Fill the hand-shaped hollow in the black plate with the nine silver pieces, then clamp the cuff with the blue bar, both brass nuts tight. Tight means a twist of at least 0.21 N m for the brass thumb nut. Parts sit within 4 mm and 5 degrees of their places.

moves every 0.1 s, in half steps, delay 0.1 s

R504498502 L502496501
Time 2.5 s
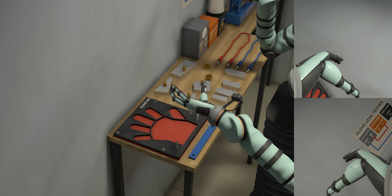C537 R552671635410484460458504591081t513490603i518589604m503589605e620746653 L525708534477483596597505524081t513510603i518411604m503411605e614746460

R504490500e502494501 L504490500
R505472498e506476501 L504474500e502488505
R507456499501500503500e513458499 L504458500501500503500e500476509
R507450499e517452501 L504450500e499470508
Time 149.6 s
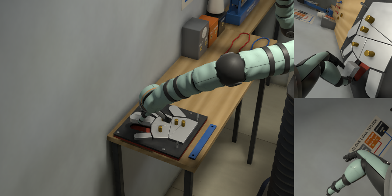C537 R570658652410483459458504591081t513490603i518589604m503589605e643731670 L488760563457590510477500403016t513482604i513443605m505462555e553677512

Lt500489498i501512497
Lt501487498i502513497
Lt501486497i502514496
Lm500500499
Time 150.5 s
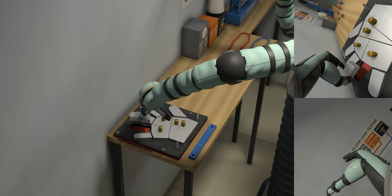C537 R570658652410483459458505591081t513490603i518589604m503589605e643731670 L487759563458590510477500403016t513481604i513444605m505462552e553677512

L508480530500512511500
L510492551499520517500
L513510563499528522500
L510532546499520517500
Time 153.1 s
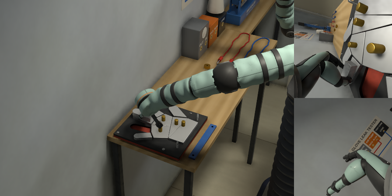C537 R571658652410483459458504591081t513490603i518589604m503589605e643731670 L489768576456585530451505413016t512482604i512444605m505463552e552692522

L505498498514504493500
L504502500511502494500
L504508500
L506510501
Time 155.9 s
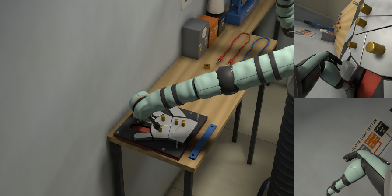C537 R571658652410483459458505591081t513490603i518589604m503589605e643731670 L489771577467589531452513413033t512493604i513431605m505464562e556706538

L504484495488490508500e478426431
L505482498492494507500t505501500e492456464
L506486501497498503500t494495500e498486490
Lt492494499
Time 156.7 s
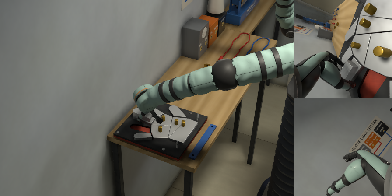C537 R570658652410483459458505591081t513490603i518589604m503589605e643731670 L489768577462590522456503410034t513495604i513433605m505464562e552692525

Lt500494500i500505500
Lt500495500i500505500
Lt500495500i500505500
Lt500496500i500505500
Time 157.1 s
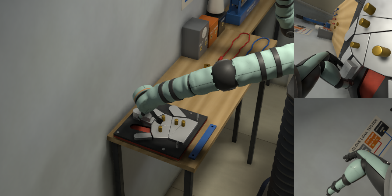C537 R570658652410483459458504591081t513490603i518589604m503589605e643731670 L489769576462590522456503410024t513488604i513439605m505464562e552692525

Lt500496500i500505500
Lt500496500i500505500
Lt500496500i500501500
Li500504499
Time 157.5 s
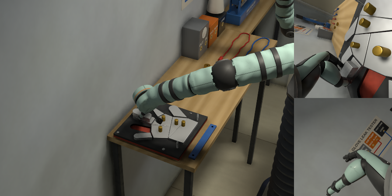C537 R570658652410483459458504591081t513490603i518589604m503589605e643731670 L489769576462590522456503410017t513483605i512443606m505464562e552692525

Lt501492499i502509498m500500498
Lt501487497i502514496m500500497
Li502514496
Lt501486497i502515496m500500497
Lm500500497
hold
Lm500500497
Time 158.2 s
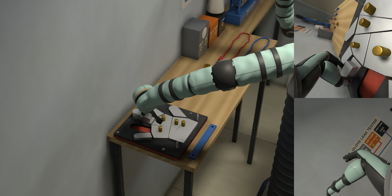C537 R570658652410483459458504591081t513490603i518589604m503589605e643731670 L489769576462590522456503410015t513482604i513445606m506464557e552692525

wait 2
L504494500m500500498
L504492500
L504484500
L504476500m500499499
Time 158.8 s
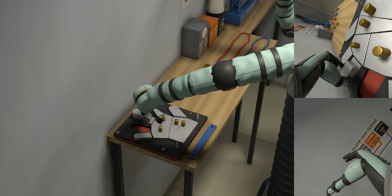C537 R570658652410483459458505591081t513490603i518589604m503589605e643731670 L489768576462590522456503410016t513482604i513445606m506464554e552692525

L504478500
hold
hold
R504498502
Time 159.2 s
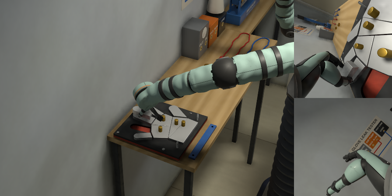C537 R570658652410483459458504591081t513490603i518589604m503589605e643731670 L489765576462590522456503410016t513482604i513445606m506463553e551689523

hold
L502496486500492500500
L500496467499482502500
L498496455500478504500
L497498448500476504500
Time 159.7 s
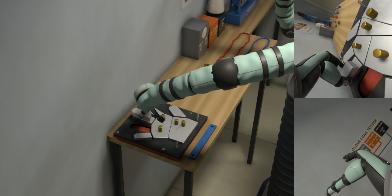C537 R570658652410483459458505591081t513490603i518589604m503589605e643731670 L488766573460590519462503408016t513482604i513445606m506463553e552687519

L498508460499480502500
L501516478499490502500
L501512492499496502500
hold
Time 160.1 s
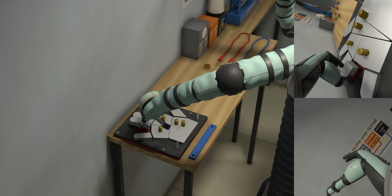C537 R571658652410483459458504591081t513490603i518589604m503589605e643731670 L487768564456589513475502403016t513482604i513445606m506463553e553687512

hold
hold
hold
L504496500
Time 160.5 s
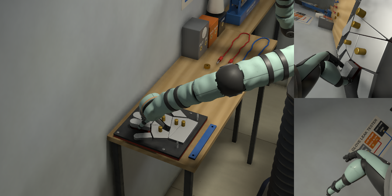C537 R570658652410484459458505591081t513490603i518589604m503589605e643731670 L487769564456589513475502403016t513482604i513445606m506463553e553687512

L504500502t502485497
L504504502
L503504499
L504504500
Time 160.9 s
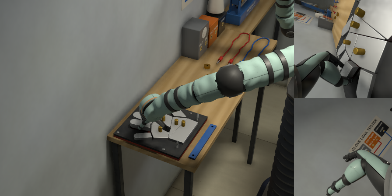C537 R570658652410483459458505591081t513490603i518589604m503589605e643731670 L487770564456589513475502403016t514482605i513445606m506463553e553688513

L504506502
L504506502
hold
L502504501t502489498i501511497
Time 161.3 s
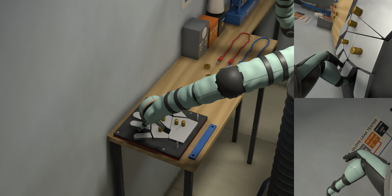C537 R571658652410483459458504591081t513490603i518589604m503589605e643731670 L487772564456589513475502403016t513482605i513445606m506463553e553690513

L501502498t501496499i500504499
L500502496t501501500i500499500
L500502496t501502500i501499500
Lt501503500i501499500
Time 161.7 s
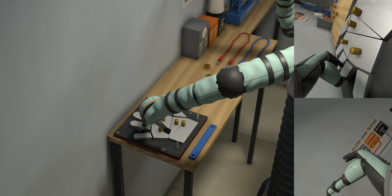C537 R571658652410483459458505591081t513490603i518589604m503589605e643731670 L487772564456589513475502403017t512482604i513443606m506463553e553690513

Lt501503500i500498500
Lt501507500i500493500m500500501
Lt501507500i500491499m500501505
Lt502507500i501491499m500500505
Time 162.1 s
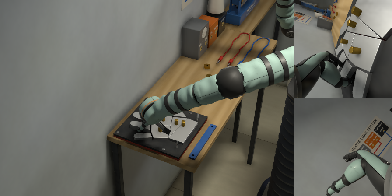C537 R571658652410483459458505591081t513490603i518589604m503589605e643731670 L487772563456589513475502403022t512485604i513439606m506463554e553690513

Lm500500505
Lt502505501m500500505
L504494502t503506501i500492501
L506472501i500492501
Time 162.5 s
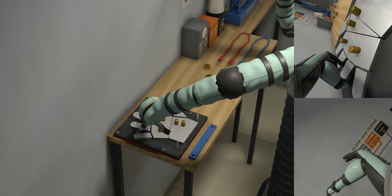C537 R570658652410483459458504591081t513490603i518589604m503589605e643731670 L487772563456589513476502403027t511490604i513437604m506463561e553690513

L509448500
L518430495t501500500i500495500
L525426489t499496500i499502500
L522440490t499494500i500504500
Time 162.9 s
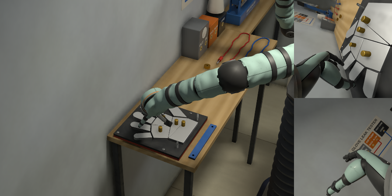C537 R570658652410483459458505591081t513490603i518589604m503589605e643732670 L489761562455589513476501403034t514493605i513429605m506463562e554682508

L515460491i500505500
L508480497t499497500
hold
hold
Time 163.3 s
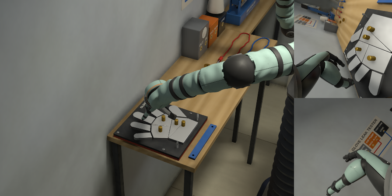C537 R571658652410483459458504591081t513490603i518589604m503589605e643731670 L491754561456589513475502403027t513488605i513434605m506463562e556674503

hold
hold
L504494502502500501500
L506492507507498503500e501502498
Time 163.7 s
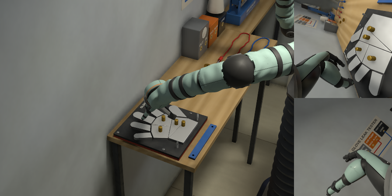C537 R570658652410483459458504591081t513490603i518589604m503589605e643731670 L491754561456589513475502403026t513488605i513434605m506463562e556674503

L505488513514496508500e508502488
L505482513518492515500e510506478
L506478511519488517500e512506473
L506474505516482518500e517504466
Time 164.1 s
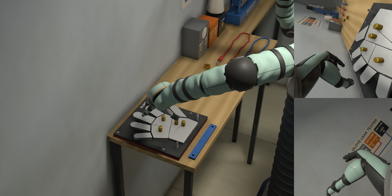C537 R570658652410484459458505591081t513490603i518589604m503589605e643731670 L492751563448583520480510403026t513488605i513434605m506463562e557674500

L511474496511478518500e523504460
L521478483502478514500e527504455
L532484473492478507500e530500454
L547490469485482500500e532492458
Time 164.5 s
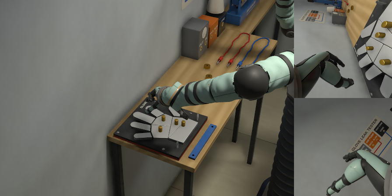C537 R570658652410483459458504591081t513490603i518589604m503589605e643731670 L494747561436576514494513401026t513488605i513434605m506463562e562674491

L568496467477492492500e533490462
L588500470472502485500e532486464
L606500475470514480500e529482469
L616500482470524473500e527482475
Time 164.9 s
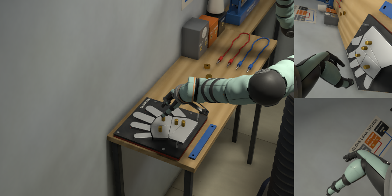C537 R570658652410483459458504591081t513490603i518589604m503589605e643731670 L510747553441581497498495400026t513488605i513434605m506463562e570672481

L618494487475530473500e524480480
L610492490480532476500e523482482
L595490494484530477500e517486486
L576490497489526482500e510490493
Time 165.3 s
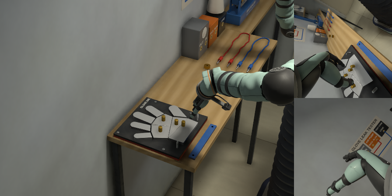C537 R571659652410484459458505591081t513490603i518589604m503589605e643732670 L534746550455589493474480406026t513488605i513434605m506463562e576667476

L552490497495518487500e506492496
L527494499497508492500e500500500
hold
L502498501
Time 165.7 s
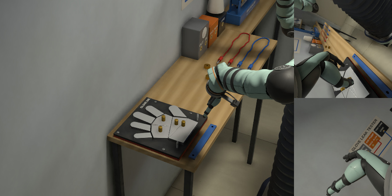C537 R571658652410483459458504591081t513490603i518589604m503589605e644731670 L544745549462592494461478410026t513488605i513434605m506463562e578665474

hold
L502496501500500500500
Li500499500
Lt500505501i499494501
Lt500513501i499486501
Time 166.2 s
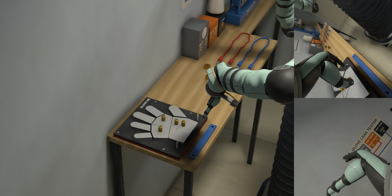C537 R570658652410484459458504591081t513490603i518589604m503589605e644731670 L544745549462592494461478410026t513488605i513434605m506463562e578665474

Lt500519499i500481499
Lt501518497i501484497
hold
Lt500506499
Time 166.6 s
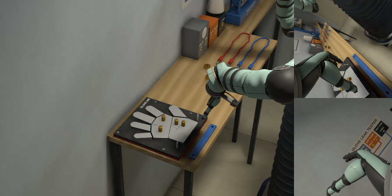C537 R570658652410483459458505591081t513490603i518589604m503589605e644731670 L544745549462592494461478410053t513505605i512415605m506463562e578665475

hold
hold
L503500499500514496500t500497501i500502501
L503506497501532494500t500493501i500505499
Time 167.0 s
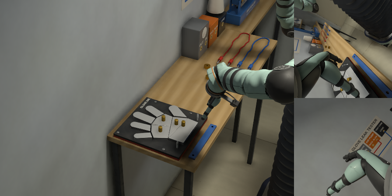C537 R570658652410483459458504591081t513490603i518589604m503589605e644731670 L544745549462592494461478410060t513511603i513414605m506463562e578665475

L503512493500550489500t500494501
L503514493498564484500t500495500
L503514493497570483500t500496501i500502501
L503516493494574484500t500498499i499500500
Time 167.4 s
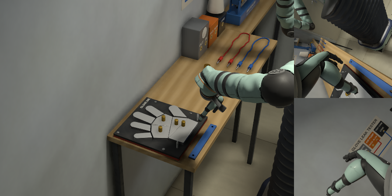C537 R571658652410484459458504591081t513490603i518589604m503589605e644731670 L544748548470595506431483430050t513504604i513420604m506463562e575670477

L502518495490576484500
L502518495487576485500i500499499
L502518495485576489500
L502518495483574490500
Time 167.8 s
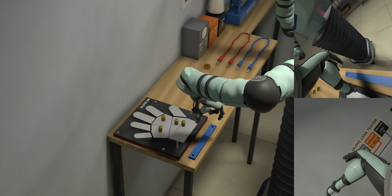C537 R570658652410484459458505591081t513490603i518589604m503589605e644731670 L545753547488598513403491479047t513502604i512420604m506463562e566680485

L502520495481574494500
L504526495482570496500
L505540498486554498500
L503554499488536501500e484532541
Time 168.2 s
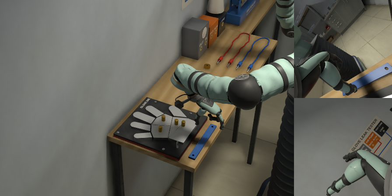C537 R570658652410484460458505591081t513490603i518589604m503589605e644731670 L546758545500600505406498534048t513502603i513419604m506463562e559686497

L503548499493518501500e492530527
L503534499e498526514
L503516499
hold
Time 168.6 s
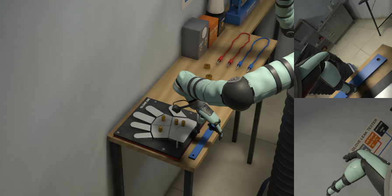C537 R570658652410484459458505591081t513490603i518589604m503589605e643731670 L546769545502600500413501549048t513502603i513419604m506463562e558693503

hold
hold
L502506501
L502516501
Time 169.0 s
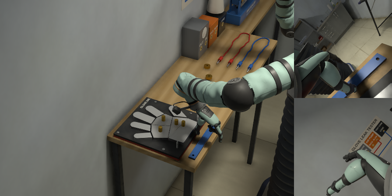C537 R571658652410483459458504591081t513490603i518589604m503589605e643732670 L546769545501600500413501549048t513502603i513419604m506463562e558693503

L502520501
L502520501
L504516502
L504510500
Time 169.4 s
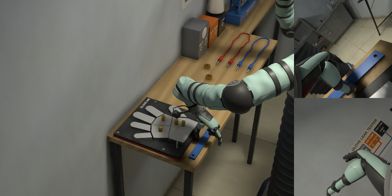C537 R570658652410484459458505591081t513490603i518589604m503589605e643732670 L546774545501600500413501549048t513502603i513419604m506463562e558697504

L511504494
L518498490
L520496489
L520496489
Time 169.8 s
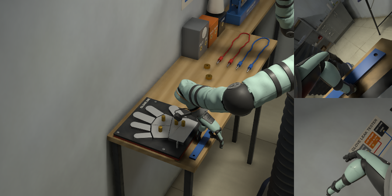C537 R570658652410483459458505591081t513490603i518589604m503589605e643732670 L548776544501600500413501549048t513502603i513419604m506463562e559698503

L514498493
L504498500
L492494507
L484492510
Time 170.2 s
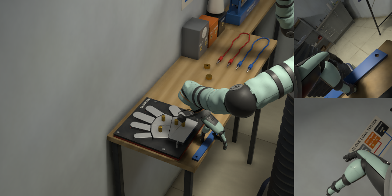C537 R571658652410483459458504591081t513490603i518589604m503589605e643732670 L550776543501600500413501549048t513502603i513419604m506463562e559697501

L488494508
L495494506t500498498i500503497
L492494507t500494494i500509490
L484494510t500488488i500512488
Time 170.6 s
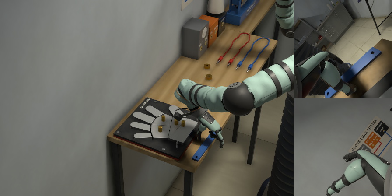C537 R570658652410484459458505591081t513490603i518589604m503589605e643732670 L547775544501600500413501549047t513502603i513421604m506463562e558697503

Lt500488489i500510491
Lt501490493i501510496
L502498501t501491497i501505499
Lt501495499i501504499
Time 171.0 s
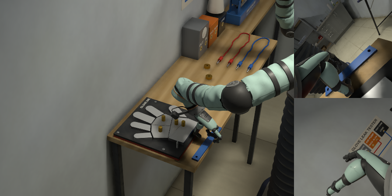C537 R570658652410483459458505591081t513490603i518589604m503589605e643732670 L545775546501600500413501549027t513488591i513435592m506463562e558697505

L502502501t500497500i500502500
L502508501t500499500
L503512499t500499500
L503512499t499501500i500502500
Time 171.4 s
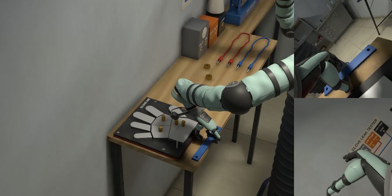C537 R571658652410483459458504591081t513490603i518589604m503589605e643732670 L544776546501600500413501549019t514483591i514439592m506463562e558698506

L502510501t500498499i501504499m500500498
L502508501t500499500i500499500m500500501
Li500498500
hold
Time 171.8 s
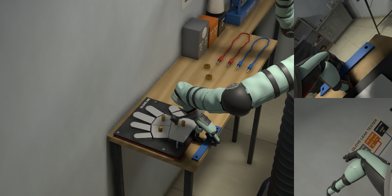C537 R570658652410483459458505591081t513490603i518589604m503589605e643732670 L544779546501600500413501549017t514482590i514441591m506463561e558701506

Lt500498500i500503500
Lt501495500i501505500
hold
Li500501500
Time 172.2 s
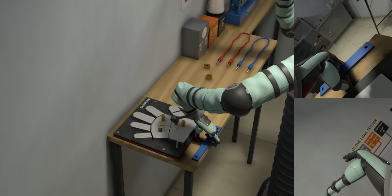C537 R570658652410483459458505591081t513490603i518589604m503589605e643732670 L544779546501600500413501549015t514480590i514442591m506463563e558701506

Lt500499500i499499500
Lt500501500i500502499m500500499
Lt500499499i501505498m500500497
hold
Lt500497499m500500497
Lm500500497
Li500504500
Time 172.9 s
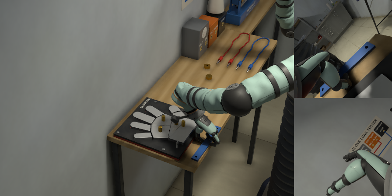C537 R571658652410483459458504591081t513490603i518589604m503589605e643732670 L545780546501600500413501549011t514477590i515444591m506463559e558701506

L502496501t500498500m500500497
hold
L502496501
Lm500500498
